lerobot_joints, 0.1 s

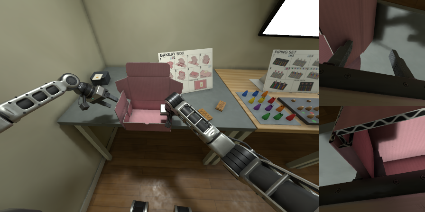R joints 40 3 -48 77 14 -85 42, 541 -16 815, 42 3 -91, -7 100 0, 9. L joints 49 60 -52 85 99 -63 9, 521 295 902, 30 -53 -80, 11 85 -52, 80. Torso joints 422. Base. Camera 122 8 1298, 71 7 -70, 9 -100 0
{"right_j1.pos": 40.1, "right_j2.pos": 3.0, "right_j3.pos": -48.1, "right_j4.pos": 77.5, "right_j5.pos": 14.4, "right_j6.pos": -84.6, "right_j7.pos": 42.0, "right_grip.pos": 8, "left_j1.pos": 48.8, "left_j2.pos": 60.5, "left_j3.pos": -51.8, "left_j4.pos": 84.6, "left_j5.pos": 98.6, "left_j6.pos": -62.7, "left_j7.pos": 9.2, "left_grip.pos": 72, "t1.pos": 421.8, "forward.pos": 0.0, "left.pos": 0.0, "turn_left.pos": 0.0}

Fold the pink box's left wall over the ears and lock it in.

{"right_j1.pos": 40.0, "right_j2.pos": 3.1, "right_j3.pos": -48.1, "right_j4.pos": 77.8, "right_j5.pos": 14.5, "right_j6.pos": -84.4, "right_j7.pos": 41.8, "right_grip.pos": 0, "left_j1.pos": 53.5, "left_j2.pos": 56.1, "left_j3.pos": -56.3, "left_j4.pos": 85.6, "left_j5.pos": 92.3, "left_j6.pos": -63.0, "left_j7.pos": 17.8, "left_grip.pos": 72, "t1.pos": 421.2, "forward.pos": 0.0, "left.pos": 0.0, "turn_left.pos": 0.0}
